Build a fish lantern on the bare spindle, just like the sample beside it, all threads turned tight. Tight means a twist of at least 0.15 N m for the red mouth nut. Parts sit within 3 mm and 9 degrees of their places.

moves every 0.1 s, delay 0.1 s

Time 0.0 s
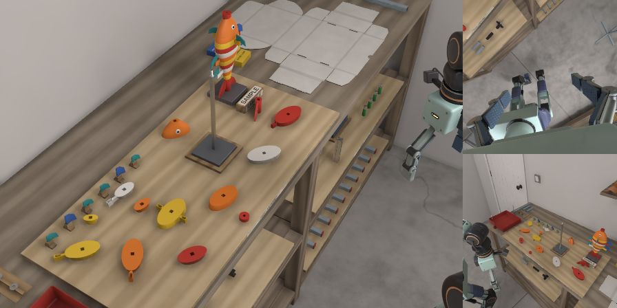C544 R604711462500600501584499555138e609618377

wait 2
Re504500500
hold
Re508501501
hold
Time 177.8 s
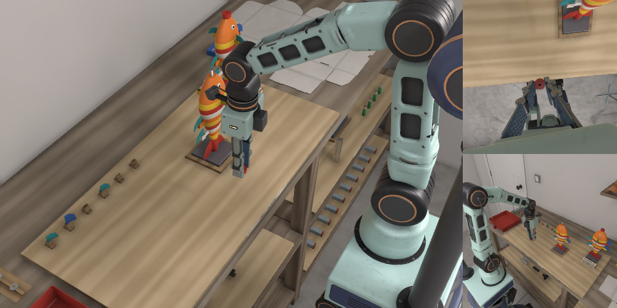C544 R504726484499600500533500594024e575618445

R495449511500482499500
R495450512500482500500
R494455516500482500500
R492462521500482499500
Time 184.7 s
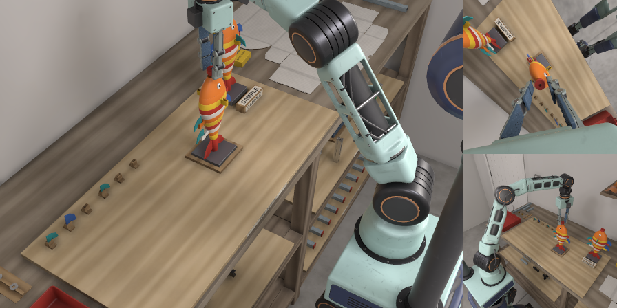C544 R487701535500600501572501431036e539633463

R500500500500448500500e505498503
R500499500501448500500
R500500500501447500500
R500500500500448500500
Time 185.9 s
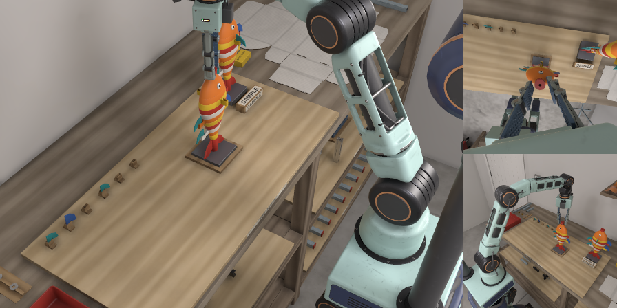C544 R487701535499600501498499600036e547631469

R500500500500448500500
R500500500500447500500
R500500500500448500500
R500500500500448500500
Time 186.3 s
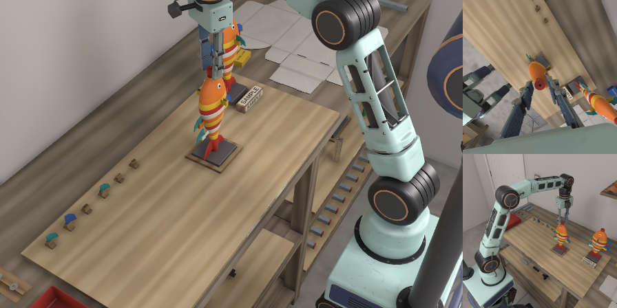C544 R487701535499600501435499576036e548631471

R500500500500448500500
R500500500501450500500e502500501
R500500500501459500500
R499500499500469500500
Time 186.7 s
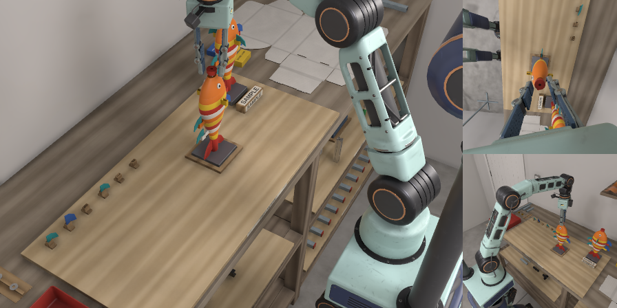C544 R487701535500600501400499506036e550631473

R500500500500483500500
hold
hold
R500500500500500500483
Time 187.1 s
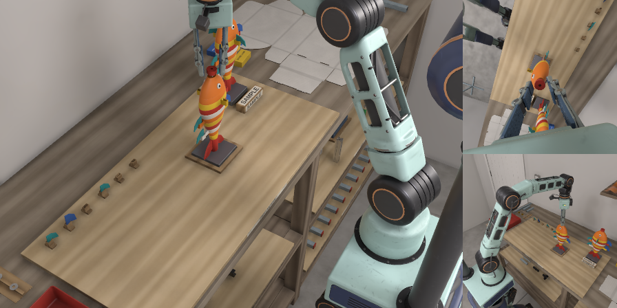C544 R487701535499600501400500490036e551631473

hold
hold
hold
hold
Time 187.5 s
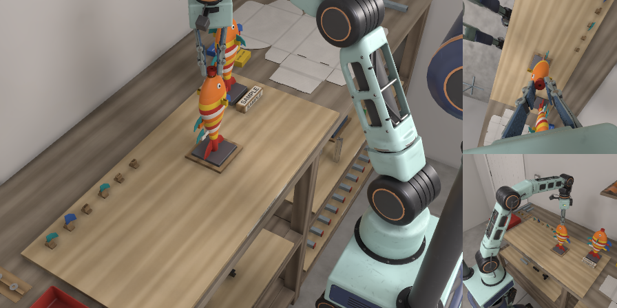C544 R487701535500600501400500490024e551631473

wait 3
R500500500500511500500
R500500500500524500500
R500500500500537500500
R500500500500547500500
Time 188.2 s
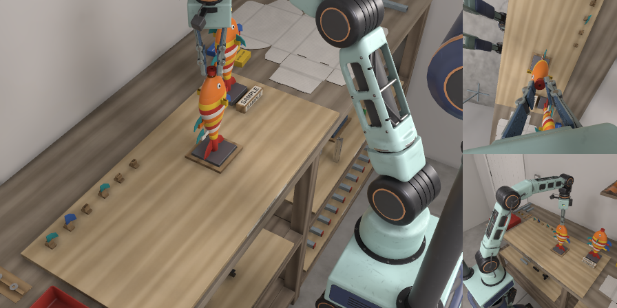C544 R487701535500600501401499514024e550631472

R500500500500551500500
R500500500499553500500
R500500500499552500500
R500500500500553500500
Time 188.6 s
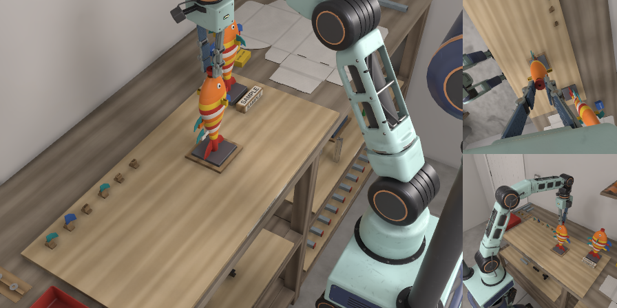C544 R487701535499600501439499579024e548631471

R500500500500552500500
R500500500500553500500
R500500500500553500500
R500500500500553500500
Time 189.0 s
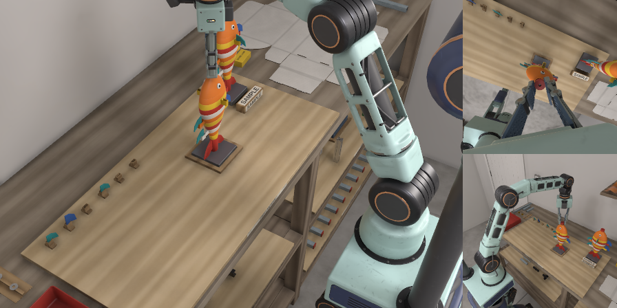C544 R487701535499600501512499599023e546631469

R500500500499553500500
R500500500499553500500
R500500500500552500500
R500500500500553500500e492501492
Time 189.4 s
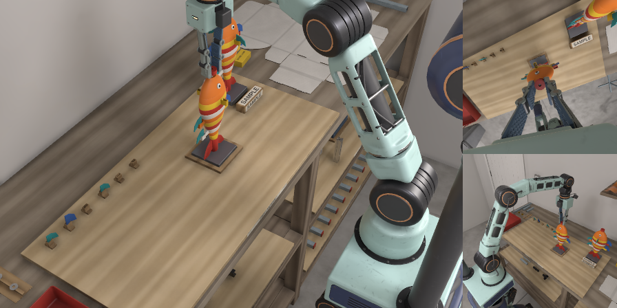C544 R487701535500600501579500561023e543632467

R500500500500552500500
R500500500500552500500
R500500500500552500500
R500500500500552500500
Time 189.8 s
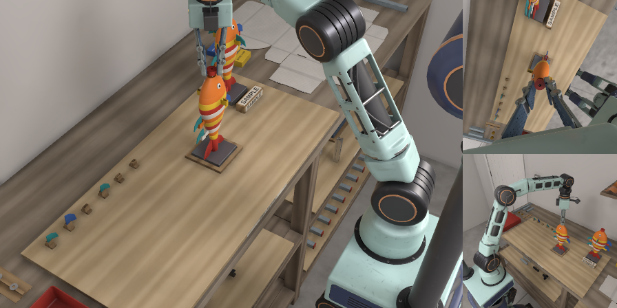C544 R487701535499600501599501488023e540632464

R500500500500552500500
R500500500500552500500
R500500500500552500500
R500500500500553500500
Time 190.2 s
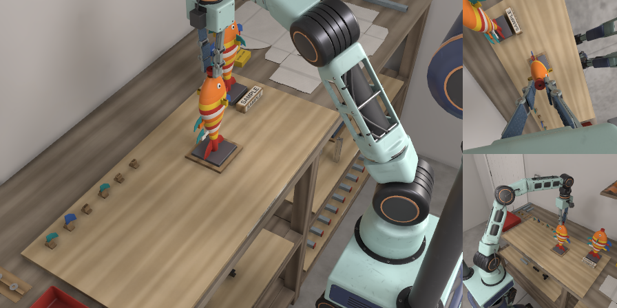C544 R487701535500600501562501422023e537633462

R500500500499553500500
R500500500499552500500
R500500500500553500500e489506493
R500500500500551500500
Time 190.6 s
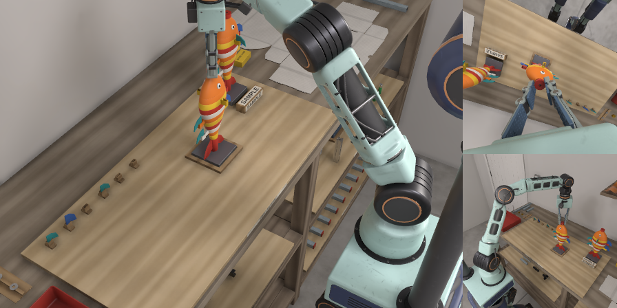C544 R487701535499600501488501401023e534635460

R500500500500542500500
R500500501500530500512
R500500501500516500500
hold
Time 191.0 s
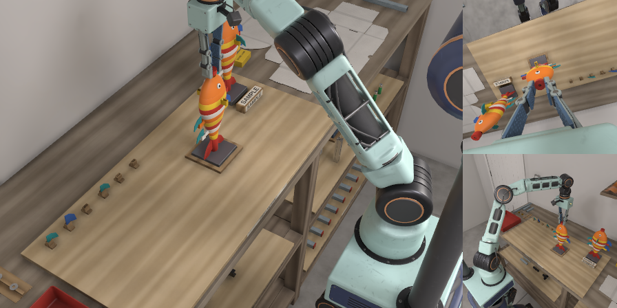C544 R487701535499600501440500420025e531637458

hold
R500500499500500500500
hold
R500500500
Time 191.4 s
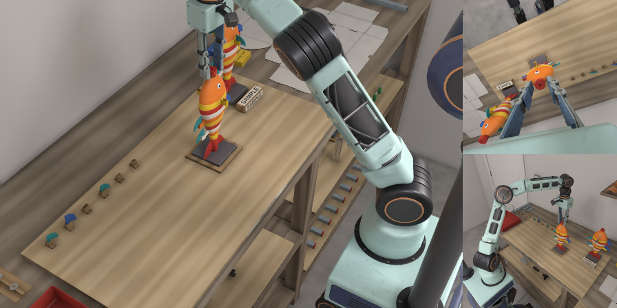C544 R487701535499600501436500423035e531637458

hold
hold
R500500500500489500500
R500500500500476500500
R500500500500463500500
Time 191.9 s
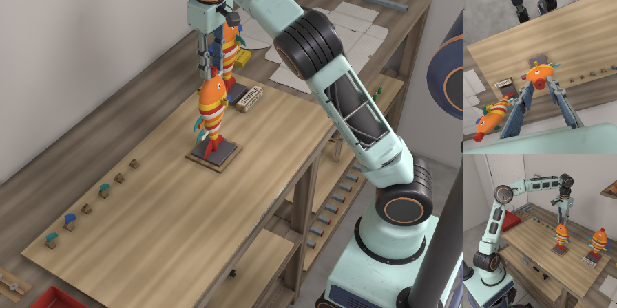C544 R487701535499600501450500413035e532636459

R500500500500453500500
R500500500501449500500
R500500500501448500500
R500500500500448500500
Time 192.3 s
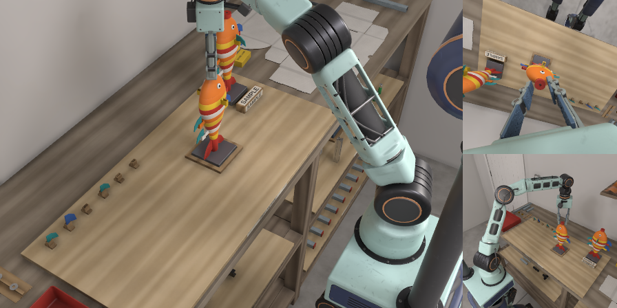C544 R487701535500600501520501402035e536634461

R500500500500447500500
R500499500500448500500
R500500499500448500500
R500500500500447500500
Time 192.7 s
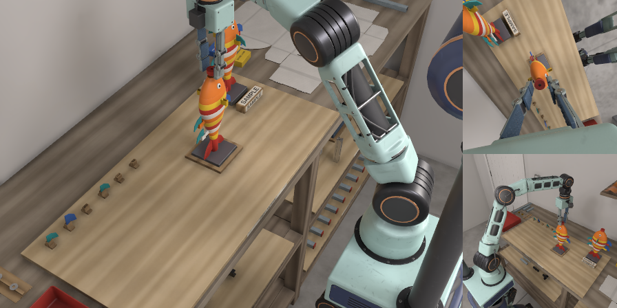C544 R487701535500600501578501438035e539633463

R500500500500447500500
R500500500500448500500
R500500500500448500500e504498503
R500500500500448500500
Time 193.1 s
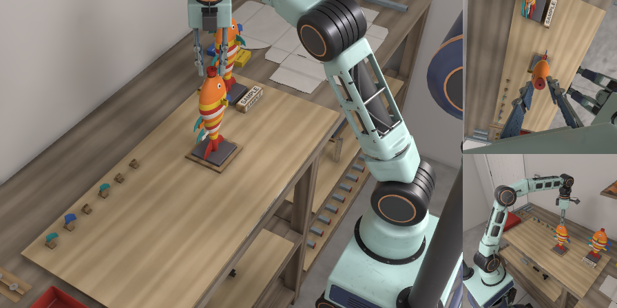C544 R487701535500600501599500512035e542632465

R500500500500448500500
R500500500501448500500
R500500500500447501500
R500500500500448500500
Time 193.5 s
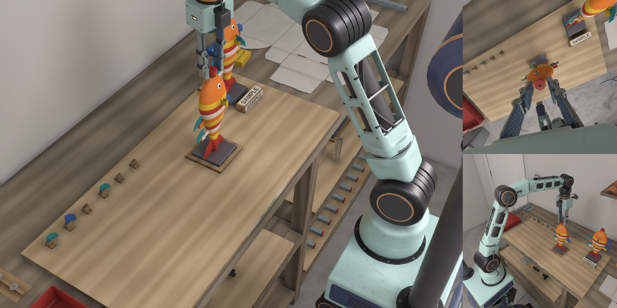C544 R487701535499600501554500584035e545631468

R500500501500448500500
R500500500500447500500
R500500500501447500500
R500500500501447500500
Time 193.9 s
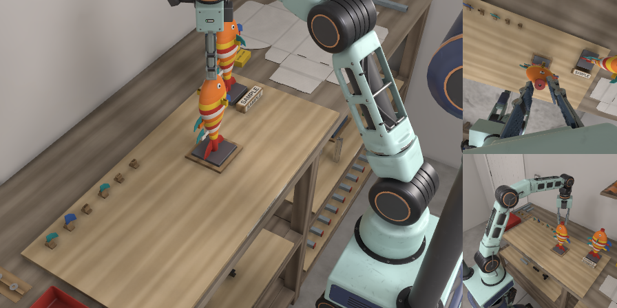C544 R487701535499600501488499599035e546631469

R500500499500448500500
R500499500500448500500
R500499500500447500500
R500500500500447500500
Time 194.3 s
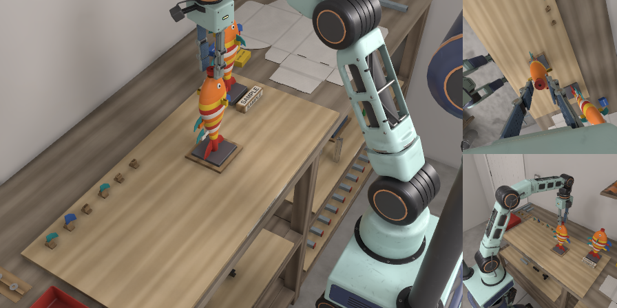C544 R487701535499600501416499554035e549631472

R500501500500450500500
R500500500501458500500
R500500500501469500500
R500500500500484500500
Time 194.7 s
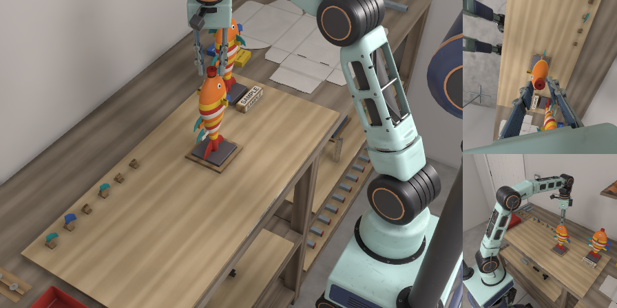C544 R487701535500600501400500495035e551630474

hold
R500500500
R500500499500500500484
hold
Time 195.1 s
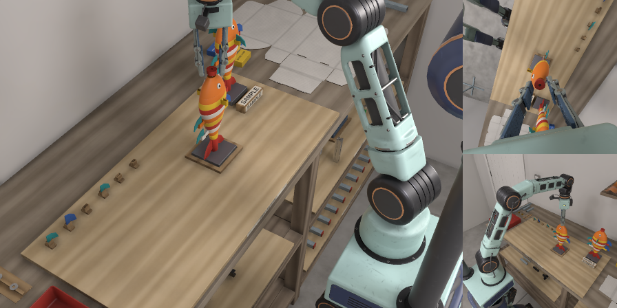C544 R487701535500600501400500491034e551631474

hold
hold
hold
hold
R500499500500511500500
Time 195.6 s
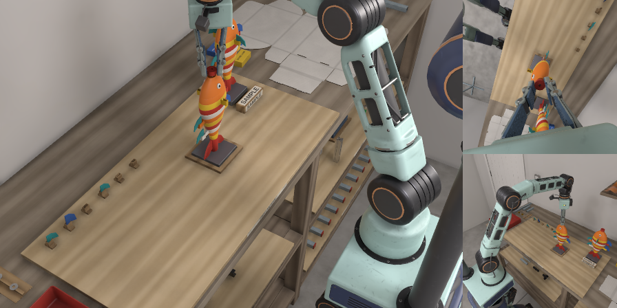C544 R487701535500600501400500490024e551631474

R500500500500524500500e496500495
R500500500500537500500
R500500500500547500500
R500500500500551500500
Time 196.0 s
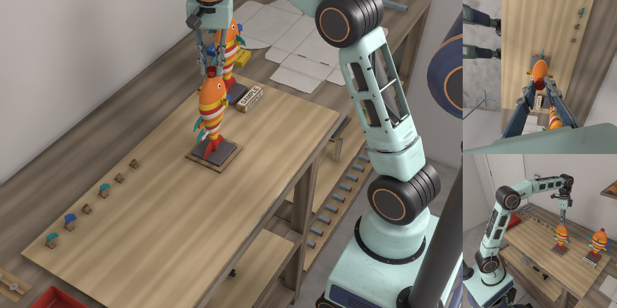C544 R487701535500600501405499532024e549631472

R500500500500552500500
R500500500500553500500
R500500500500552500500
R500500500500552500500
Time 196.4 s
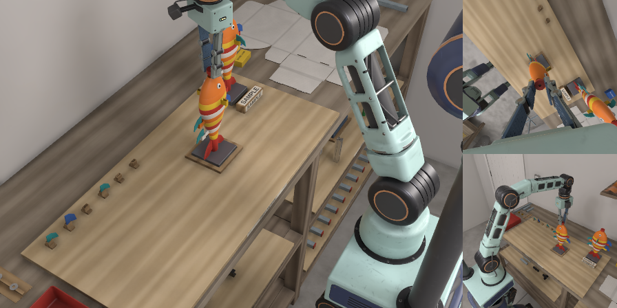C544 R487701535500600501455499589024e547631470

R500500500500553500500
R501500500500552501500
R501500500499553501500
R500500500499553500500
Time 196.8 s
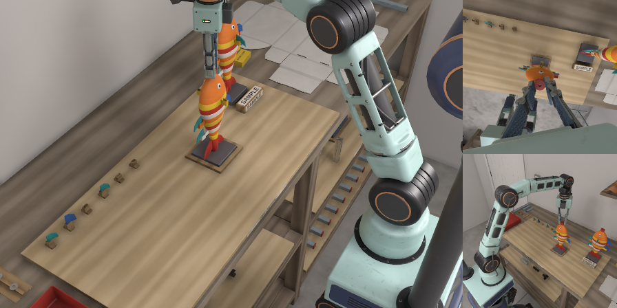C544 R487701535499600501522499598023e546631468

R500500500499553500500
R500500500500552500500e492502493
R500500500500552500500
R500500500500553500500
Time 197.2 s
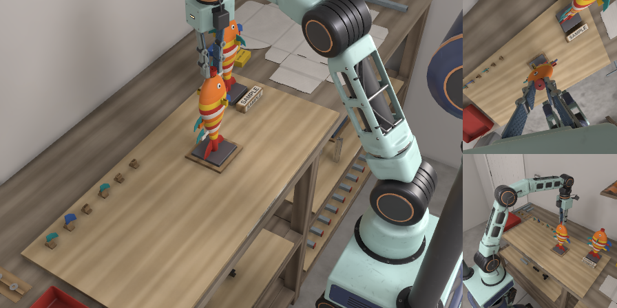C544 R487701535500600501589500546023e542632466

R500500500499553500500
R500500499499552500500
R500500499500553500500
R500500499500553500500
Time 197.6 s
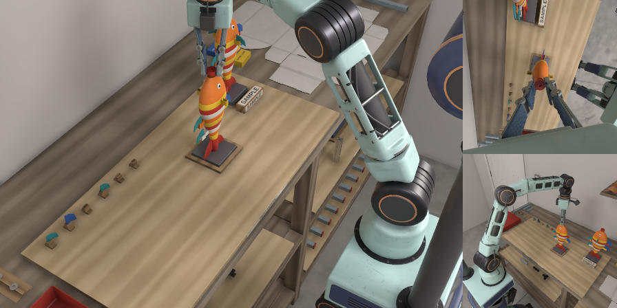C544 R487701535499600501595501469023e540632464

R500500500500553500500
R500500500500552500500
R500500500500553500500
R499500500499552500500e489505494
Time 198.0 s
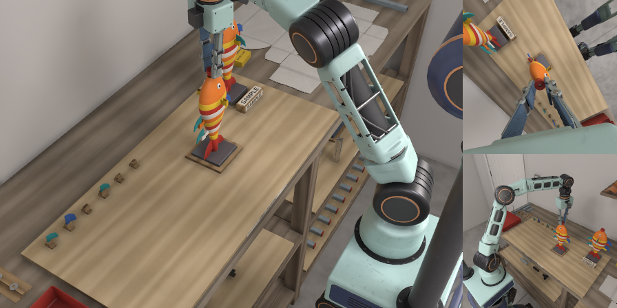C544 R487701535499600501553501415023e538633462

R499500500499553500500
R499500500500552500500
R500500500500550500500
R500500500500541500500
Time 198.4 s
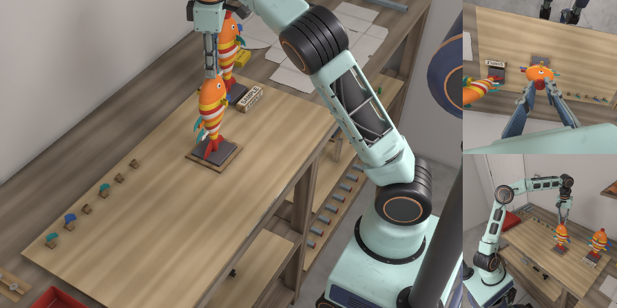C544 R487701535500600501469501405023e533636459

R499500501500529500512
R500500501500517500500
hold
hold
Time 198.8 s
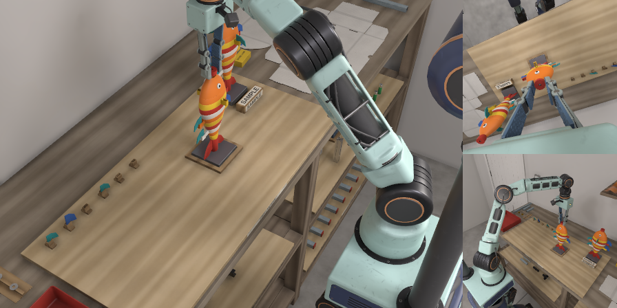C544 R487701535499600501436500423036e531636458

hold
hold
R500500500500489500500
R500500500500476500500
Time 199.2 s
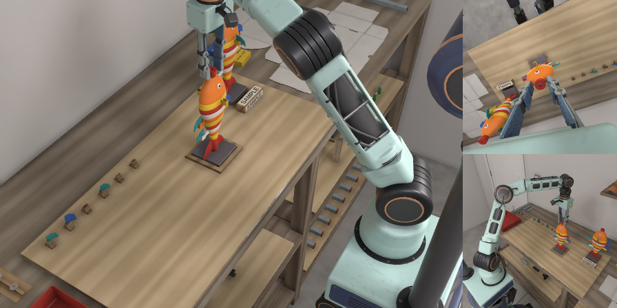C544 R487701535500600501438500422036e531636458

R500500500500463500500
R500500500500453500500
R500500500500449500500
R500499500501448500500
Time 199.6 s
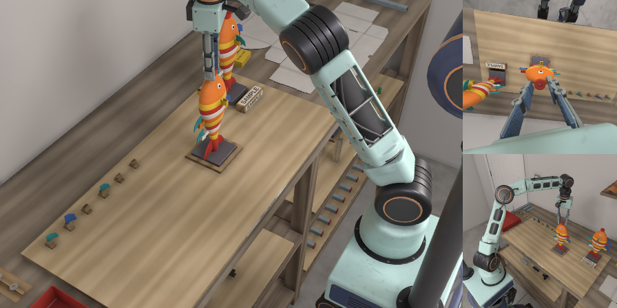C544 R487701535500600501502501400036e535634461

R500500500501448500500
R500500499500447500500
R500500500500448500500
R500500500500447500500e505499504
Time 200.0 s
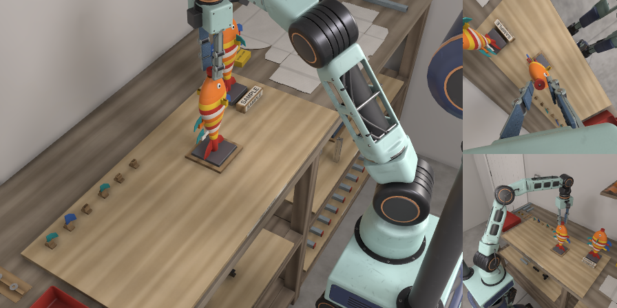C544 R487701535500600501572501431035e539633463

R500500500500448500500
R499500500500448500500
R500499500500447500500
R501500500500448500500
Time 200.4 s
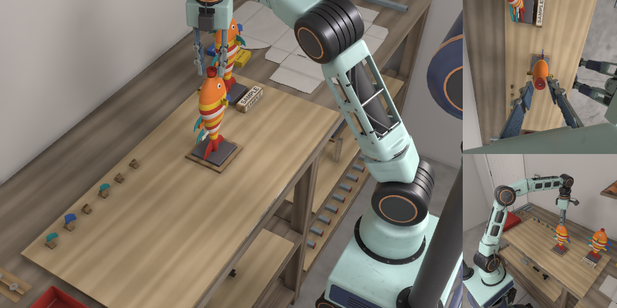C544 R487701535500600501600500502035e541632465

R500500500500448500500
R500500500500448500500
R500500500500448500500
R500500500500447500500
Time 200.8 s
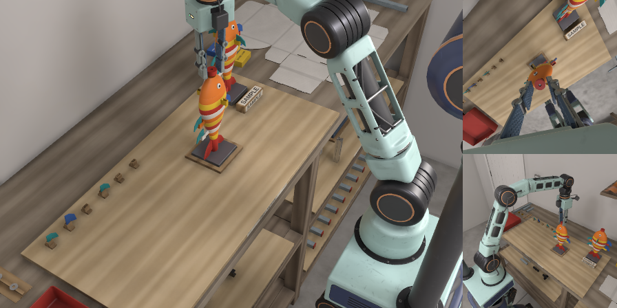C544 R487701535500600501569500572036e544631467

R500500500500448500500
R500500500500447500500
R500500500500447500500
R500500500501447500500
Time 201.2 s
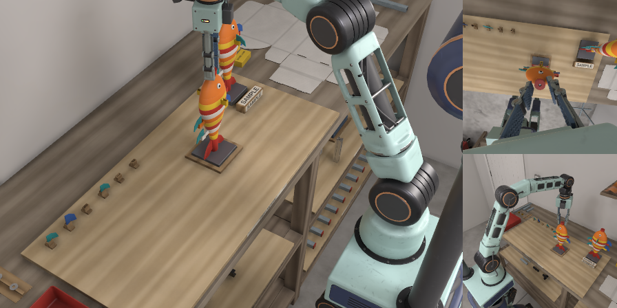C544 R487701535500600501498499600035e546631470

R500500500501448500500
R500500500500448500500
R500500500500448500500
R500500500500447500500
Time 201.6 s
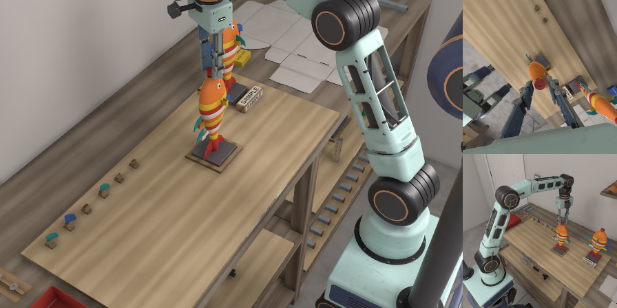C544 R487701535500600501429499570035e549631472

R500500499500447500500
R500500500500450500500e502500502
R500500500500459500500
R500500500500470500500
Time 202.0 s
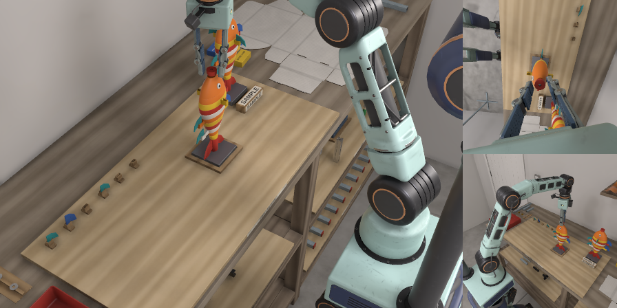C544 R487701535500600501400500505036e550631473

R500500500500484500500
hold
hold
R500500500500500500484
